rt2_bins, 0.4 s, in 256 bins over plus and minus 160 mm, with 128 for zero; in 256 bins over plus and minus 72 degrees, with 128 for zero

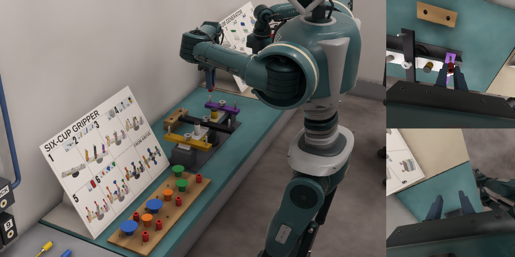R 326 -359 172, 0 -1 -100, -98 17 0, 39. L 433 -136 162, -1 1 -100, -1 -100 -1, 16. Base. Camera -351 1486 1027, 40 -76 -50, -88 -47 0

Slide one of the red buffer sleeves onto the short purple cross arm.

0 128 128 128 128 128 128 165 128 127 123 128 128 128 255 128 128 128
